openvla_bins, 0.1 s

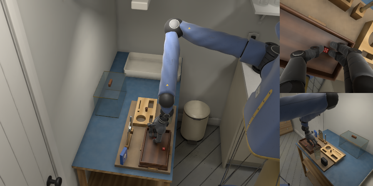R 89 279 1814, -24 67 70, -21 -74 63, 16, tips 0 -19 175, 15 20 178, -15 18 177. Base. Camera 1463, 2 -75 -66

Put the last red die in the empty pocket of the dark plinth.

128 128 128 128 128 128 41 128 127 128 128 128 128 128 129 129 128 128 128
